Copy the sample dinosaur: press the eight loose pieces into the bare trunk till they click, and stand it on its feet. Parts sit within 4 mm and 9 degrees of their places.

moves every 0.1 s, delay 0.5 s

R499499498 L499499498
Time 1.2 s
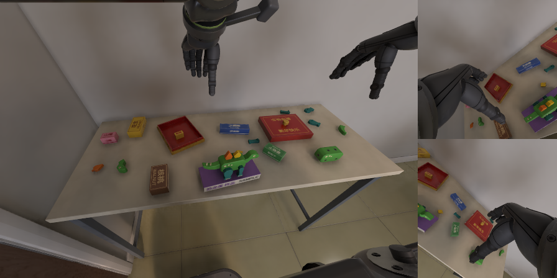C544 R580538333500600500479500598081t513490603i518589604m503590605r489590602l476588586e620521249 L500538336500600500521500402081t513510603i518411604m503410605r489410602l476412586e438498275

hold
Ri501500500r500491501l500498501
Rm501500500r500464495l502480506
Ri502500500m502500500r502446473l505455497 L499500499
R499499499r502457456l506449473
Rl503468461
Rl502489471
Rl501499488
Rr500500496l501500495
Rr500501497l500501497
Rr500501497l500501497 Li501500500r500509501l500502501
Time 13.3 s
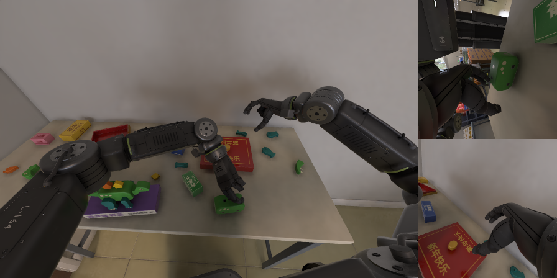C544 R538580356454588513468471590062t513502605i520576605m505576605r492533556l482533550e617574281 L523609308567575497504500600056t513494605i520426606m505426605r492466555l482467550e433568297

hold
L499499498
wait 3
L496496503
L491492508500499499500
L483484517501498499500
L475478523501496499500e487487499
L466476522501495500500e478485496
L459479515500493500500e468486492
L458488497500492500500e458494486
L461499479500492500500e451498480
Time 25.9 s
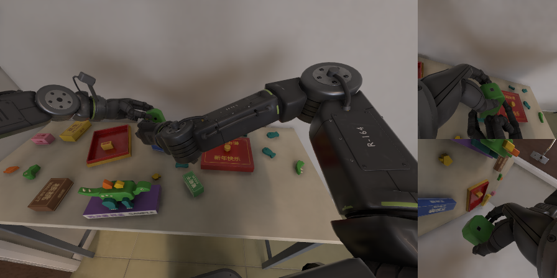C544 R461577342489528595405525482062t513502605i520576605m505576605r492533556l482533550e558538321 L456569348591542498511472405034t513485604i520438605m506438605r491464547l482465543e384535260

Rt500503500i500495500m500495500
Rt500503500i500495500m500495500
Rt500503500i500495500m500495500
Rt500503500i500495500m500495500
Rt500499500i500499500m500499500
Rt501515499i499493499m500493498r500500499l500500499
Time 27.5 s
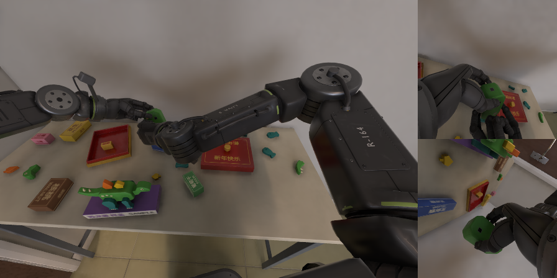C544 R461577342489528595405525481043t513510605i520566605m505566605r492533552l483533547e558538321 L456569348591542498511472405034t515485605i520438605m505439605r491464547l482465543e384535260

Rr500500509l502500507
Rt504542485r500500509l501500507
Rr500501508l501501508
Rr500499506l501501507 Lt501462485
Rr500499505l501501506
Rr500498505l501500505
Rr500498505l501500505
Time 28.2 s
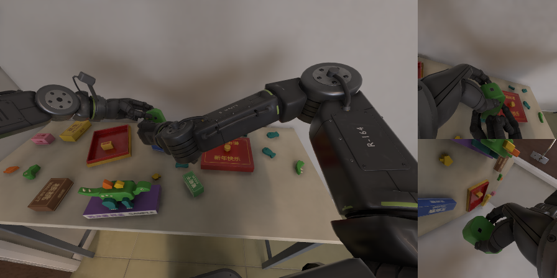C544 R461577342489528595405525481043t513510605i520565605m505566605r492532556l484532550e558538321 L456569348591542498511472405034t515485604i520438605m505439605r491464547l482465543e384535260

hold
hold
Rr500499505l499499504
Rl499499504
Rr500499505l499499504
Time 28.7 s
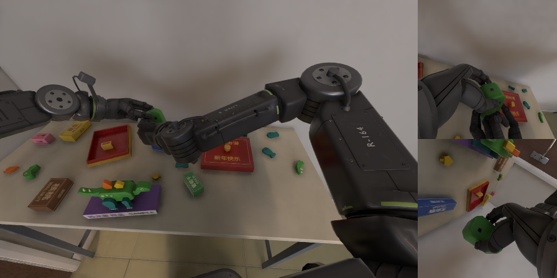C544 R461577342489528595405525481043t513510605i520565605m505566605r492531565l484533559e558538321 L456569348591542498511472405034t514485605i520438605m505439605r491464547l482465543e384535260

Rr500500505l500500504
Rr500500505l500500504
Rr500500505l500500504
Rr500501505l500501504
Lt500462484
hold
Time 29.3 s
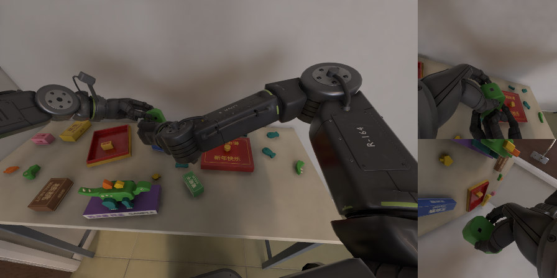C544 R461577342489528595405525481043t513510605i520565605m505566605r492529575l483531567e558538321 L456569348591542498511472405034t514485605i520438605m505439605r491464547l482465543e384535260

hold
Lt500479495i499510498m500510497
Lt501500500i500500501m500501500
Lt501501500i500499500m500499500
Lt500501500i500498500m500499500
Lt500501500m500498500
Lt500502500i500497500m500498500
Lt499508499i500493499m500492499r500501503l500501502
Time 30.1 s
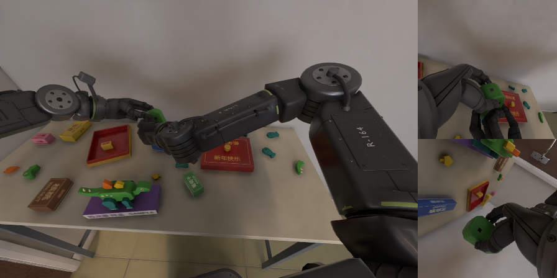C544 R461577342489528595405525481043t513510605i520566605m505566605r492530582l484532573e558538321 L456569348591542498511472405034t513485604i520438605m505439605r491464547l482465543e384535260

Li500491500m500491500
Lt499505500i500494500m500494500r500502506l501502504
Li500498500r500500503l500500503
L500499498t498503501r500499503
L497497498r500500502l500500501
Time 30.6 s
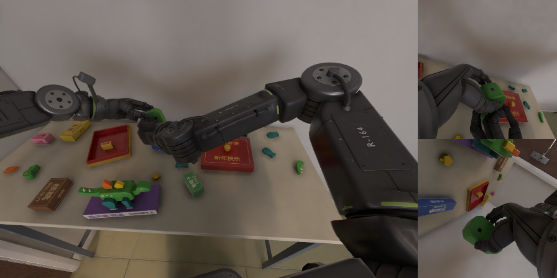C544 R461577342489528595405525482043t513510605i520565605m505566605r492530582l484532573e558538321 L456569348591542498511472405041t514489605i520434606m505435606r491464547l482465543e384535260

L490494499t498503500r500500502l500500501
L482491499
L474487499r500500501l500500501
L468485499t500500499r500501501
R502499499500501500500 L464485497502501503500t501499500l501500501
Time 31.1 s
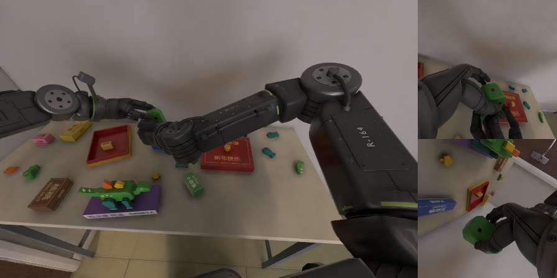C544 R461577342489528595405525481043t513510605i520565605m505566605r492530582l484532572e558538321 L456569348591542498511472405052t514492605i520428605m505428605r491465553l481466547e384535260

R506498500499502500500 L463489494504501507500e492501483
R514496501495505500500 L462496488508501513500e491498478
R526494503490510501500e517490496 L464505481513500520500t500499500l500501500
R541494506484516502500e528490494 L465514474516500527500
R555495510478521504500e539490490 L467520470519501532500
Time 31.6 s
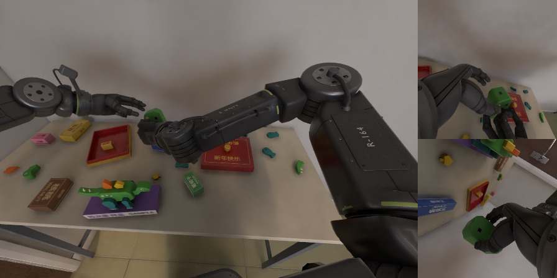C544 R461577342489528595405525482043t513510605i520565605m505566605r492530582l484532573e558538321 L447565348591542498512472405054t512495604i520428605m505428605r491466555l481466549e382537257

R566497513474525506500 L468523469520501534500l501500501
R573501516471528507500 L471524469520501534500
R576506517470529509500 L474522471518501531500e490520461
R577511518470529511500 L477519475516501527500e492523466
R577516518471529514500 L482515480513501522500
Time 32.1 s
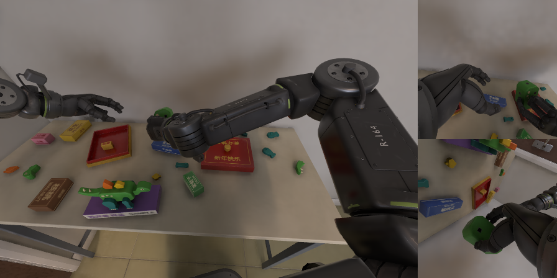C544 R470576344499539592403522490043t513510605i520565605m505566605r492530582l484532573e563536320 L431566343579562506516489402053t513493605i520428605m505428605r491466555l482467549e378537247

R577520518472529516500 L487511485509501516500
R576524518473529517500 L493507490506501511500
R576528518475529518500e548521465
R574531517477528519500 L499501497
R573534516478528520500
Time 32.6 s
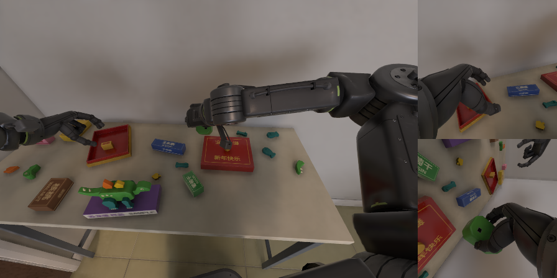C544 R499579350523572565403513520043t513510605i520565605m505566605r492530582l484532573e584536314 L418576332547585525513521403053t513493605i520428605m505428605r491466555l482467550e373543230

R568535515481527519500
R562535513483524518500
R551530510487520515500
R538523507491515511500
R524514504495510507500
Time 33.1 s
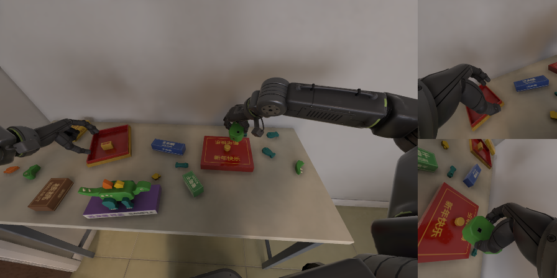C544 R529591356520595526416503553043t513510605i520565605m505566605r492530582l484532573e605545301 L415579329536588530508529405053t513493605i520428605m505428605r491466555l482467550e372547224

R512507502
hold
hold
hold
hold
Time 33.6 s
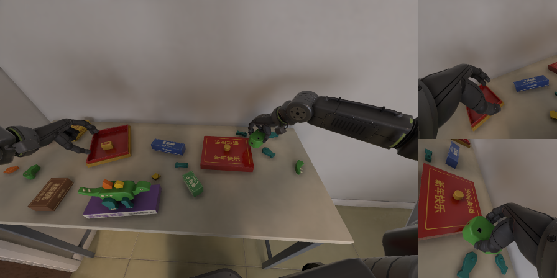C544 R550604360502600502434500575043t513509605i520565605m505566605r492530582l484532573e615553289 L415579329536588530508529405053t513493605i520428605m505428605r491466555l482467550e372547224

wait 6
R499499499 L499500499
hold
hold
hold
hold
R501501498
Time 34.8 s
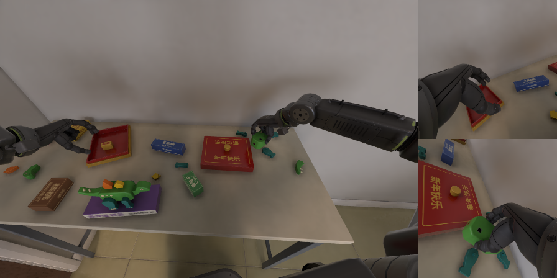C544 R552605361500600501437499577043t513509605i520565605m505566605r492530582l484532573e616553287 L415579329536588530508529405053t513493605i520428605m505428605r491466555l482467550e372547224

R502503496500500499500
R504506494500501498500
R505509492
R506511492499502498500
R506512492499502498500
R505512494
R503512496
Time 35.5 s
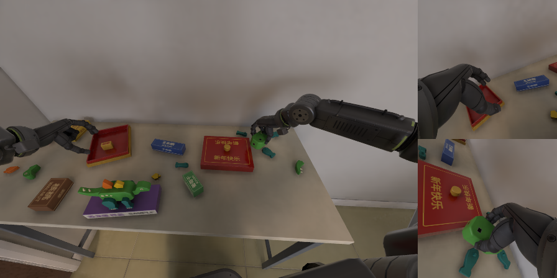C544 R551605360500600501437500577043t513509605i520565605m505566605r492530582l484532573e616554287 L415579329536588530508529405053t513493605i520428605m505428605r491466555l482467550e372547224

R501510497
R500508498
R500506499
R500504499
hold
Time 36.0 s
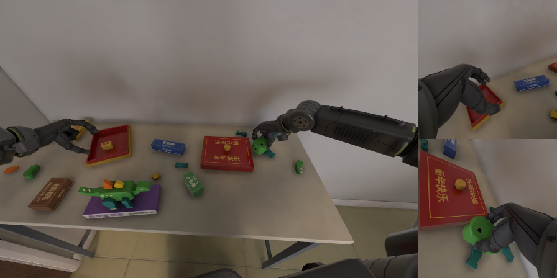C544 R554610358503600500438502579043t513509605i520565605m505566605r492530582l484532573e617554286 L415579329536588530508529405053t513493605i520428605m505428605r491466555l482467550e372547224

hold
hold
R501500499
hold
R501502499499500502500
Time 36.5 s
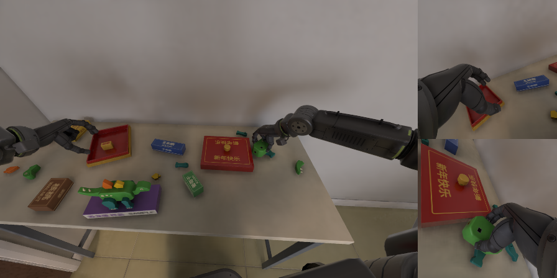C544 R554614358503600500439502579043t513509605i520565605m505566605r492530582l484532573e617555286 L415579329536588530508529405053t513493605i520428605m505428605r491466555l482467550e372547224

R501504500497500504500
R502506500494500508500
R502508501491501511500
R503510501491501511500r499501505l500501504
R503511500492501510500r499501505 L501500500
R502511499l500501504
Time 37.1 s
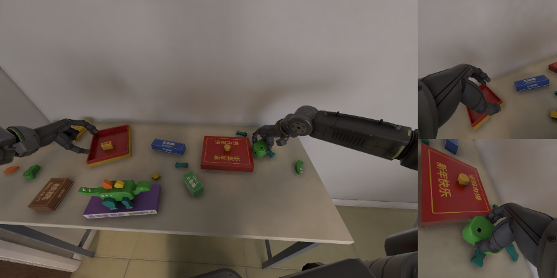C544 R554614358503600499438502579043t513509605i520565605m505566605r492530582l484532573e617555286 L415579330536588530508529405053t513493605i520428605m505428605r491466555l482467550e372547224

Rr500505507l500501504
Rr500507508l500502504
R502511498498500502500r499510510l500502504
hold
hold
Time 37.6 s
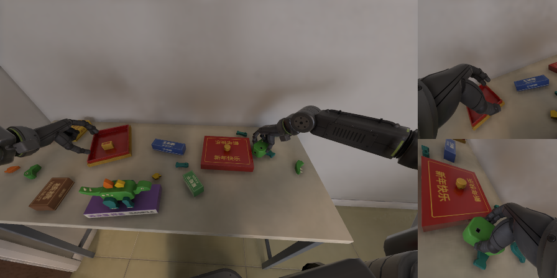C544 R554614359492599491439502579043t513508604i520564605m505564605r492527581l484533575e617556287 L415579330536588530508529405053t513493605i520428605m505428605r491466555l482467550e372547225

hold
R501508498 L507502502499500501500t500495500i500505500m500506500
R501503498 L515506503498500503500t500489500i500511500m500511500
R501493498 L528513505496501505500t500497500i500502500m500502500
R501483499499500501500e503494497 L541520506494502508500t501484498i499507499m500507498r500500499l500500499
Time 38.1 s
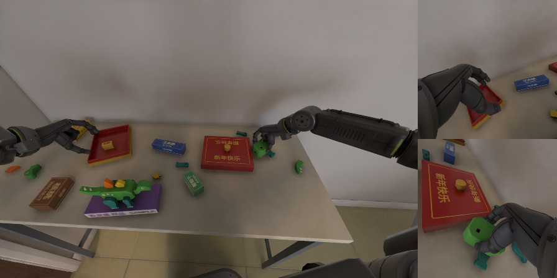C544 R554614359489599490439502579043t513508604i519564605m504564605r494527581l482535582e617556288 L415579330536588530508529405053t513493605i520428605m505428605r491466555l482467550e372547226

R499470499500500501500r498503503l500501502e502490497 L554527508492502510500t500498500i500504500m500504500r500500501l500501500e509484551
R496460498501501502500r499501502 L564532509491502512500t500497500e516481566
R491455497503504504500r500497498 L570535511490503513500t500495499i500503500m500503500r501500500
R484453497505507508500r499496497 L573537512490503514500t501480495i499509498m500509497r500500497l500499498
R476452496507512514500r499495496 L574538513490503514500t500497499i500503499m500502499r500500499l500499500
R470452494508515519500r500497497 L573538513490503514500t500507501i501498500m500498501r500500501e556493585
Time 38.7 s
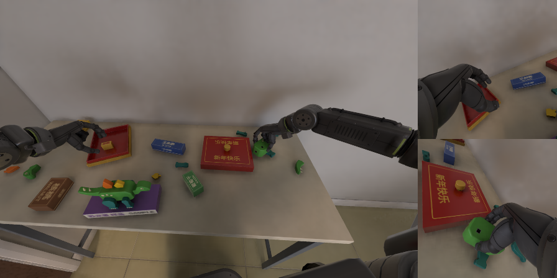C544 R554612358489599489439503579043t512508604i520564605m505565605r492530585l482535582e617556286 L421583331533591527506526404038t513485604i520434605m505435605r491466555l482467550e373544230

R469453492509516522500r501501500 L568535511491503513500t499512503e560496575
R471456491509515522500 L560531509492503511500i500497501r500500501e559499562
R478464491508512518500 L546524506494502509500
R483473492506508513500 L533517504496501506500
R490484494503504508500 L518509502498501503500
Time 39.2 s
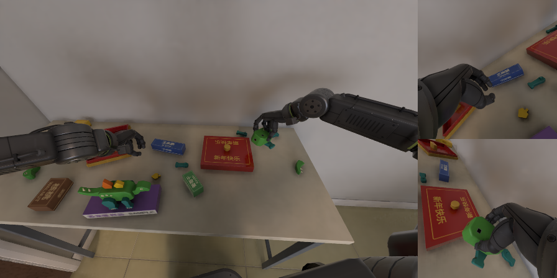C544 R550596358482598494444495583043t512509604i520564605m505565605r491528584l481536584e619552283 L447597335516598512499512401012t513469602i519444604m505445603r492466554l482467549e383538260

L508504500
hold
L500500499500500500500
hold
hold
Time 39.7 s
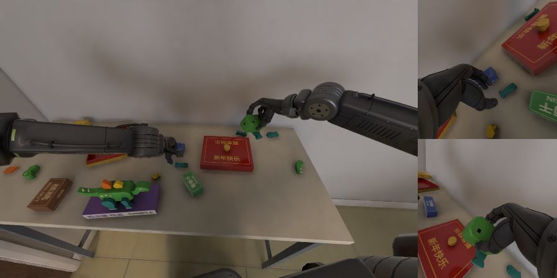C544 R538580355457590511466473590043t512509604i520564605m505565605r492529584l481536584e620552279 L469609338501600501495501400029t512482605i520440605m505440605r492466556l482467550e403537283

hold
hold
hold
hold
hold
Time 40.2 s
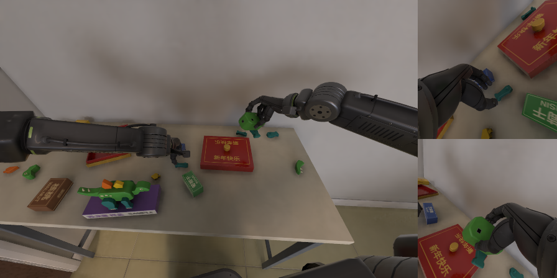C544 R537578355454588512468471590043t512508604i520564605m505565605r492529584l481536584e621552278 L472610339500600500495500400029t512482605i520440605m505440605r492466556l482467550e406537285

R498499499 L498499499
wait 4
L501502499
L503505500
L505510501
L507515503
L507519503
L505522502
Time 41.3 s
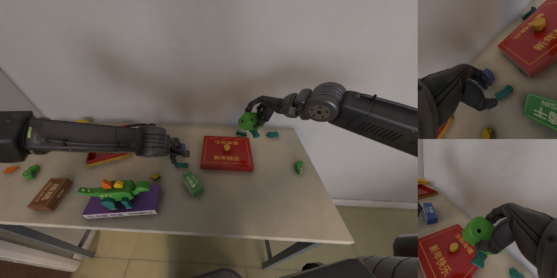C544 R537578355454588512468471590043t512508604i520564605m505565605r492529584l481536584e621552279 L471610339500600500495500400029t512482605i520440605m505440605r492466556l482467550e406537285

L503521500
L501520499e505511505
L500515499
L500511499
hold
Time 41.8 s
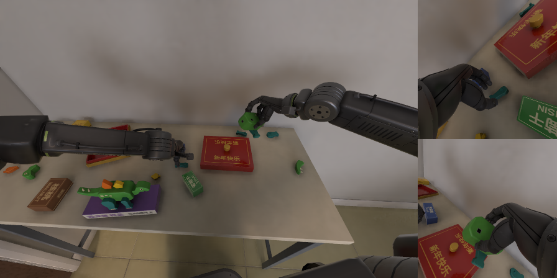C544 R537578355454588512468471590043t512508604i520564605m505565605r492529584l481536584e621552279 L474615340500600500495500400029t512482605i520440605m505440605r492466556l482467550e408540287

hold
hold
hold
Lt500493500i500505500m500505500
hold
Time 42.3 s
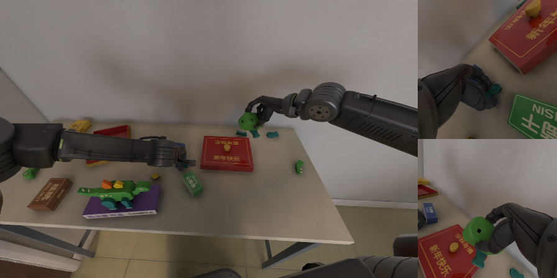C544 R537578355454588512468471590043t512508604i520564605m505565605r492529584l481536584e621552279 L474622340500600500495500400029t512482605i520440605m505440605r492466556l482467550e410545289

Lt501492500i500505500m500505500
Lt501493499i500505500m500505500
Lt501493499i500505500m500505500
Lt500493499i500505500m500505500
Li500505500m500505500
Lt500495500i500505500m500505500
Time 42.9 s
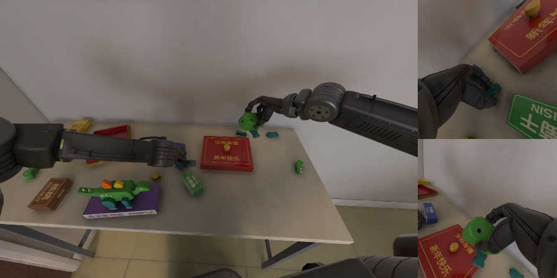C544 R537578355454588512468471590043t512508604i520564605m505565605r492529584l481536584e621552279 L474622341500600500495500400022t512479605i520444605m505444605r492466556l482467550e410545290

Lt500497499i500502499m500501499
Lt501492497i500503498m500502498r500500498l500500499
Lt501489496i499504498m500503497l500500498
Lm500504498r500500497l501500498
L499499499l501500498
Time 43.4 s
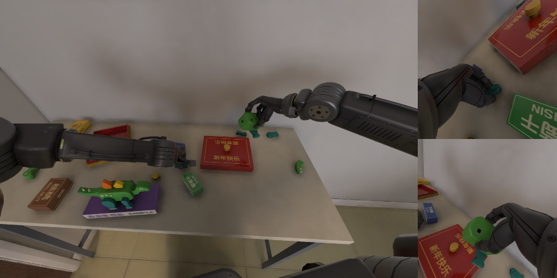C544 R537578355454588512468471590043t512508604i520564605m505565605r492529584l481536584e621552279 L474622341500600500495500400011t512474605i520450606m505451606r492466556l482467550e410545290

L499495499r500500498l501500498
L499489499r500500498
L499480499t501491498r500500498l500500498
L500472498500501500500
L503464498500502500500r500500498l500500498
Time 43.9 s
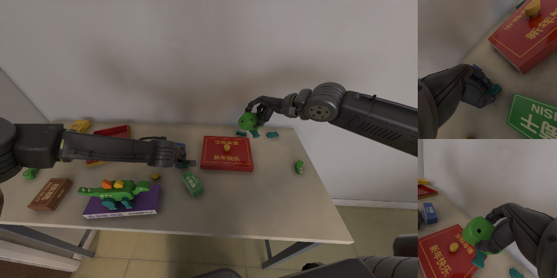C544 R537578355454588512468471590043t512508604i520564605m505565605r492529584l481536584e621552279 L474622341500600500495500400010t512473604i520451605m505451605r492466553l482467548e410545290

L511459497500505501500e504472496
L521456495499510502500
L535456491498516503500r500499498l500499499
L548459488497522504500
L559465484497527504500
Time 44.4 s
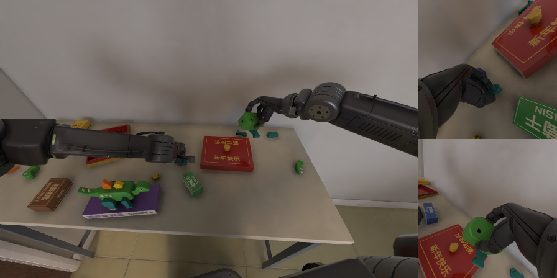C544 R537578355454588512468471590043t512508604i520564605m505565605r492529584l481536584e621552278 L474616340500600500494500400010t512473604i520450605m505451605r492466551l482467545e409542288

L566473480497530504500e539485512
L569483476498532502500e541492513
L571493473498532501500t502491497r499499499l500499499e542499514
L570504471499531499500e542508515
L569515470499530498500e542517516
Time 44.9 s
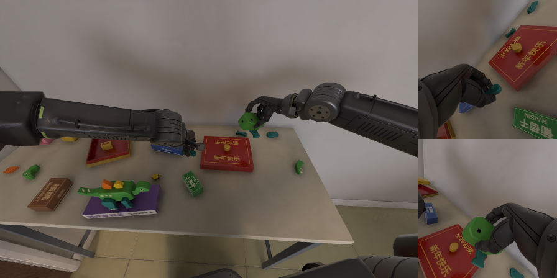C544 R537578355454588512468471590043t512508604i520564605m505565605r492529584l481536584e621552279 L486600338496600498476497403010t512473604i520450605m505451605r492466548l482466544e414532288

L565525469500529496500e540527516
L562533469500527495500e535545517
L555538471500524494500e528559515
L547540474500521494500e524569512
Re500500501 L536539479501516495500e517567507
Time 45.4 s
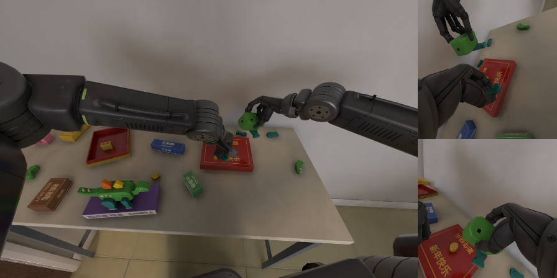C544 R537578355454588512468471590043t512508604i520564605m505565605r492529584l481536584e620552279 L514595329492600498438493422010t513473604i520450605m505451605r491465547l482465543e430528293

L525535484501511496500e511561502
L514530490501506497500e507549499
L506525494e504537498
L502520497e501528497
L500516499e500523497
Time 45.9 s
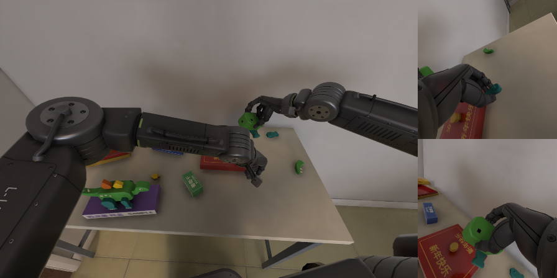C544 R537578355454588512468471590043t512508604i520564605m505565605r492529584l481536584e620552279 L537609318497600499415497448010t513473604i520450605m505451605r491465547l482465543e444545299

L499512499e500520497
L499509499e500518497
L499506499e499515497
hold
hold
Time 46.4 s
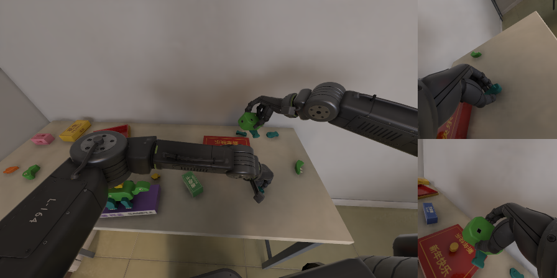C544 R537578355454588512468471590043t512508604i520564605m505565605r492529584l481536584e620552279 L542620315500600500411500455010t513473604i520450605m505451605r491465547l482465543e447563300

Lt500491498r500499500
hold
hold
L499499499
hold
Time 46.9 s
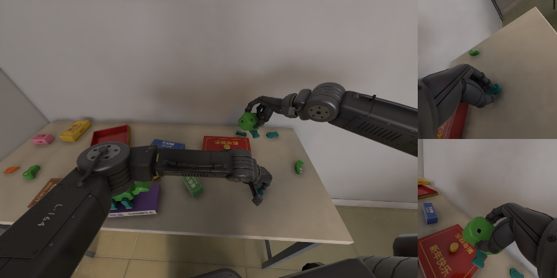C544 R537578355454588512468471590043t512508604i520564605m505565605r492529584l481536584e620552279 L542623315500600500411500455010t513473604i520450605m505451605r491465547l482465543e447570299

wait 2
L499500499t500495498i500503499m500502499
Lt500499500i500501500m500501500
Lt500501500i500499500m500499500
Lt500501500i500498500m500498500
Lt500502500i500497500m500498500
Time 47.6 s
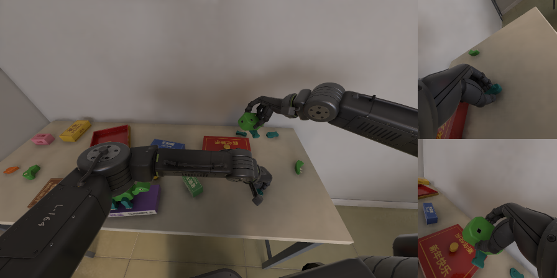C544 R537578355454588512468471590043t512508604i520564605m505565605r492529584l481536584e620552279 L542622315500600500411500455010t513473605i520450605m505451605r491464547l482465543e447570299

Lt500503500i500497500m500497500
Lt500508500i500492500m500493500r500501502l500501502
Lt500510500i500490500m500492500r500502503
Lt500510500i500490500r500502505l501502505
Lt501507500i500493500r500501503l500500503
